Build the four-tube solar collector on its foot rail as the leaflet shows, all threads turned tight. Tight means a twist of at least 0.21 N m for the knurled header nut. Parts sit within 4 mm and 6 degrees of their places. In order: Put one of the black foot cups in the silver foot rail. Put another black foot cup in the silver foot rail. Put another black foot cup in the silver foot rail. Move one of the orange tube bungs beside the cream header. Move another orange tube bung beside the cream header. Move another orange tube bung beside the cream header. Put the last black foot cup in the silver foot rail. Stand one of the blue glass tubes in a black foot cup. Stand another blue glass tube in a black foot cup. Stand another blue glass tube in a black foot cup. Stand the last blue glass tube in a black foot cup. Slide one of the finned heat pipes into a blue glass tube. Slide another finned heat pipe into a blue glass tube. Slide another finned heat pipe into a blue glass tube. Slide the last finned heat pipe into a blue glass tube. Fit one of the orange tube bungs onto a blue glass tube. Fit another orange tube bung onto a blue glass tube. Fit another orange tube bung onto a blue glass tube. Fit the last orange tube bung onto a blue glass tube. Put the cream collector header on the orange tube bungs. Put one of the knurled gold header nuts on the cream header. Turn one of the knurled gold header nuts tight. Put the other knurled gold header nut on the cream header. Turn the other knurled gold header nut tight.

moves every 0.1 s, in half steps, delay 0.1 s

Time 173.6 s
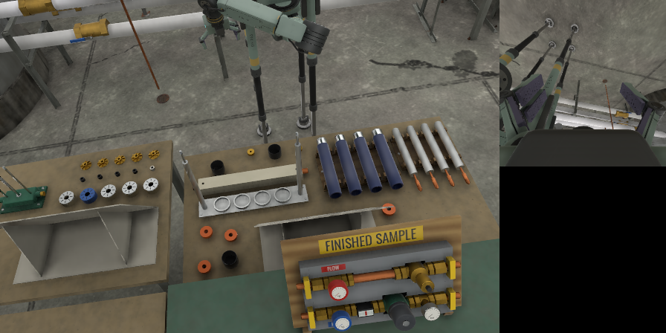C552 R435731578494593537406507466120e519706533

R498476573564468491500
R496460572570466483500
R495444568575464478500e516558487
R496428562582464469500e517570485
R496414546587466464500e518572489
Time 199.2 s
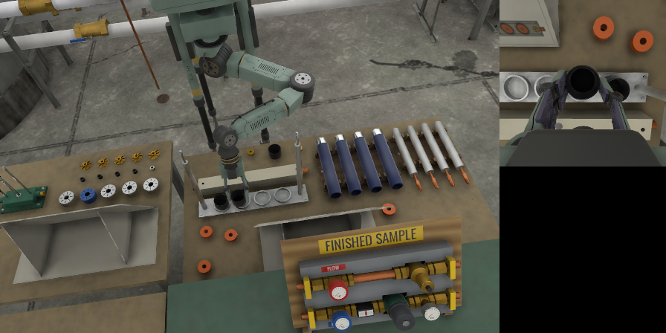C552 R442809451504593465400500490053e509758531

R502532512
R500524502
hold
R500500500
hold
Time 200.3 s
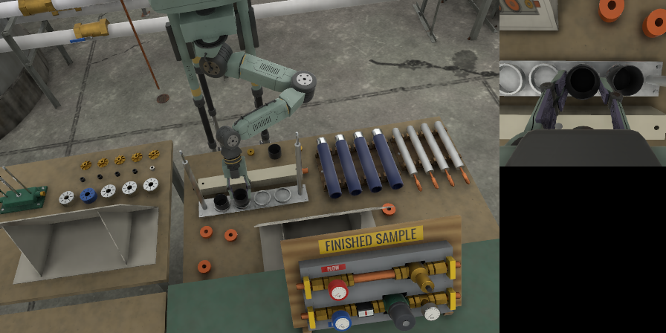C552 R443816455503594466401500490053e510761535

R500512500
R500510500
R500510500
R500512500
R500510500
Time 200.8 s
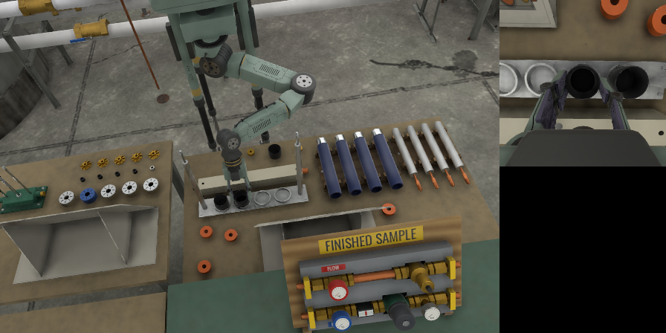C552 R443820455504594467401500489053e510763534

R500506500
hold
hold
R500502500502500500510
hold
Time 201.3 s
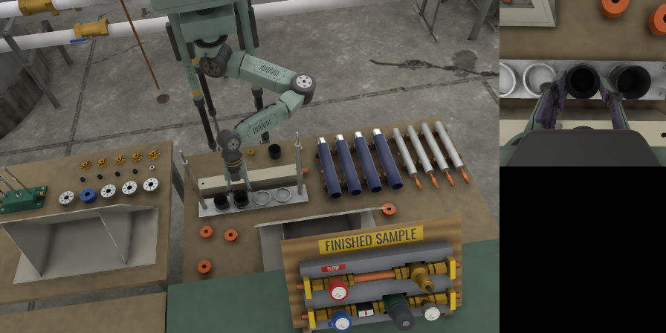C552 R443820455504594466401500489053e510764535

hold
hold
R500492500
R500474500e503480496
R500456500e506468497
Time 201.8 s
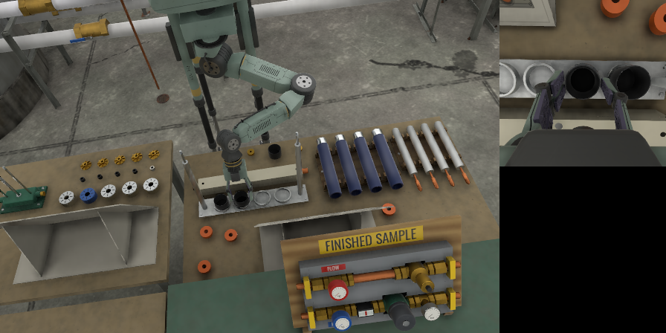C552 R443820455504594467401500489063e510764534

R500450500e504472497
R500458500e503480496
R500476500
hold
hold
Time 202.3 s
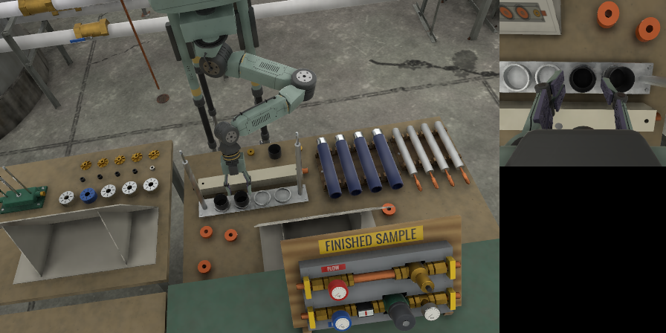C552 R443810455504594467401500489063e510758533

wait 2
R508500513500512500507
R517500526500526500500
R524500535500534500500
R523500537500536500500
R525502540500538500500
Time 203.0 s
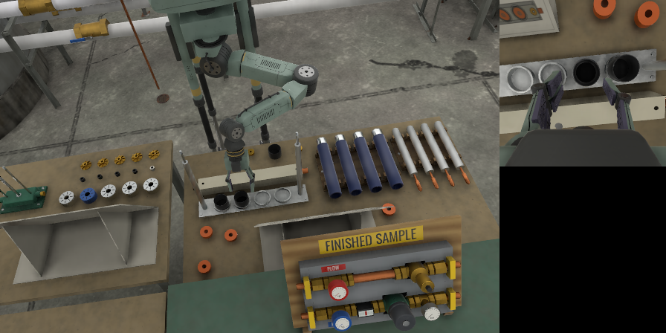C552 R446810460499594467400500504070e513758541

R527500542500540502500e516492575
R525500542500538502500
R525500542500538500500
R525502540500538500500
R527502540500538500500
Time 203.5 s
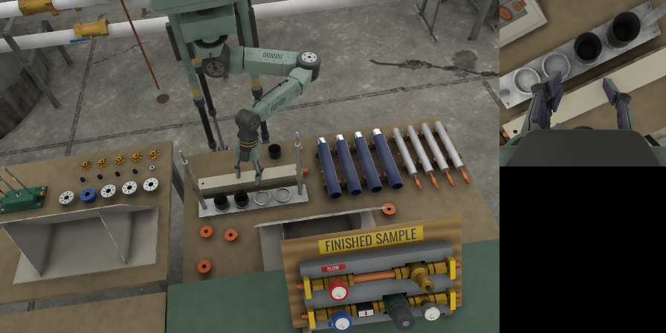C552 R452810470487594469407500538070e517757560

R525500542500538500500
R525500542502540500500
R525500540502540500500e499490550
R527502540500538500500
R527502542500538500500
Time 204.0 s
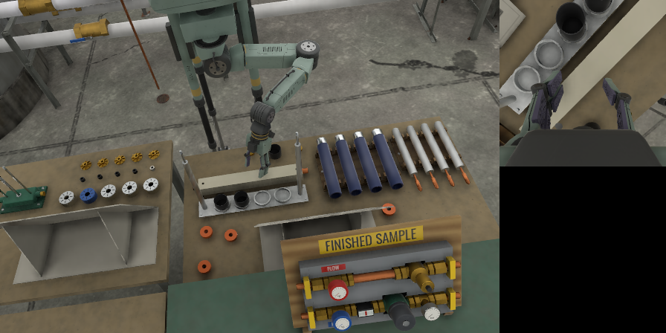C552 R459810481477594475426500568070e517756575

R527500542500538500500
R527500542500540500500
R525500540500538500500
R525500542502538500500
R527500542502540500500e495492524
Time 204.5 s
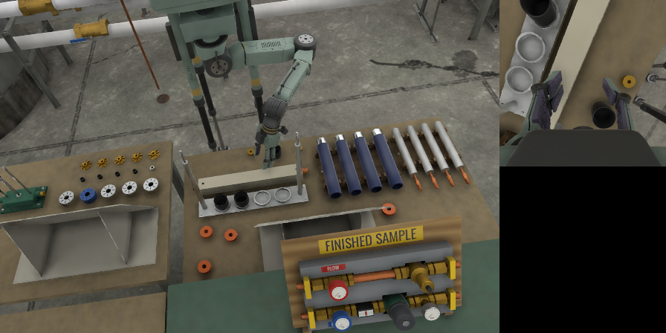C552 R466810492469594484453500589070e516756587

R527500542500540500500e495488526
R527500540500538500500
R527502542500538500500
R527502542500538500500
R525500540500536500500
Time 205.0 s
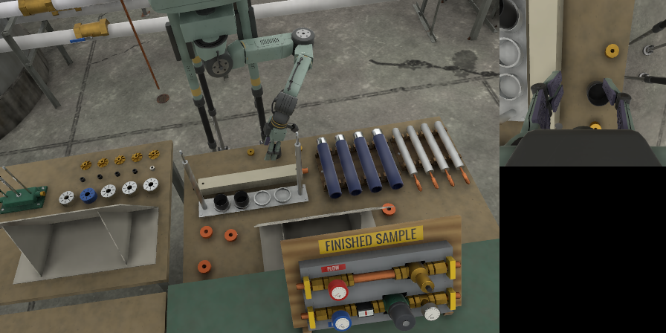C552 R473810503465594495487500599070e514755594

R524500535500534498500
R520500529502528498500
R514500520502520500500
R507500511
R501500504500504500500
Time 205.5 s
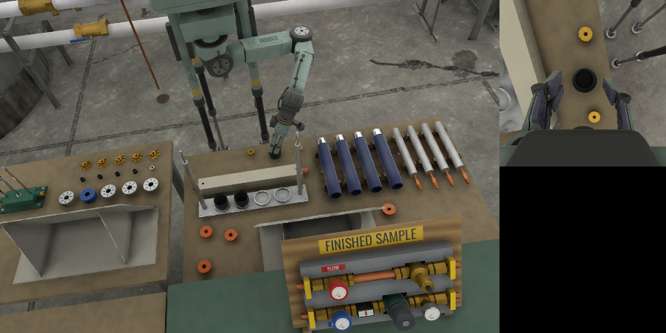C552 R479811511466594505514500599070e513755598

hold
hold
hold
R500522500e500502502
R500542500
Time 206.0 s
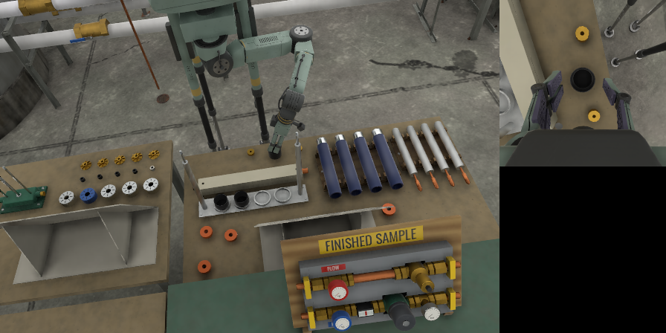C552 R479811512466594505516500599070e513755598

R502550498
R500544498
R500538500
R500528500
R500514500
